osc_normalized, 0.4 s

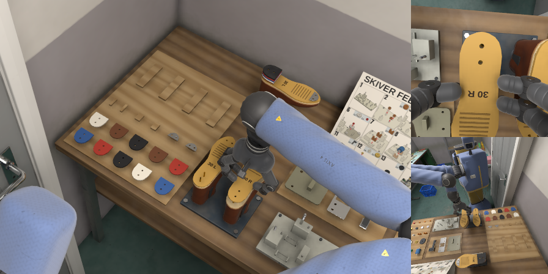R 603 -319 170, 1 2 -100, 28 96 2, 44, tips 0 -34 159, 15 31 161, -15 33 161. Base. Camera -167 -329 1384, 58 10 -81, 28 -96 8

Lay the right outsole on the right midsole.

[0.002, 0.004, -0.056, 0.000, 0.000, 0.000, 0.62, 0.000, 0.000, 0.000, 0.000, 0.000, 0.000, 0.000, 0.000, 0.000, 0.000, 0.000, 0.000]
